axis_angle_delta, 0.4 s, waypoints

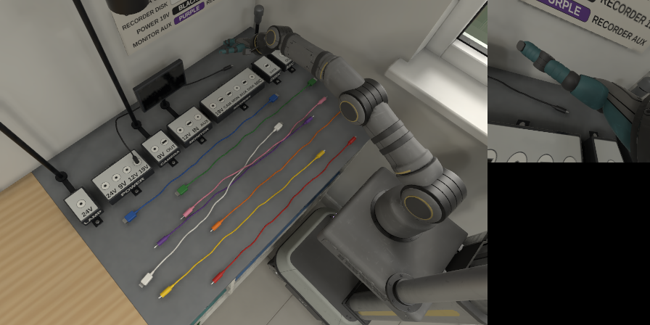R 751 -36 871, 17 38 -91, 94 -34 3, 81, tips 102 13 40, 21 114 88, 3 107 101. Base. Camera 205 499 1655, 29 -34 -90, -70 -72 5

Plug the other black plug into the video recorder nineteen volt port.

position: 0.0 0.0 0.0; rotation: -0.41 0.90 0.16 0.1; gripper: 6.1; thumb: -8.8 -2.3 6.3; index: -0.8 -2.5 1.6; middle: 0.2 -7.1 -3.4
base: 0.0 0.0 0.0
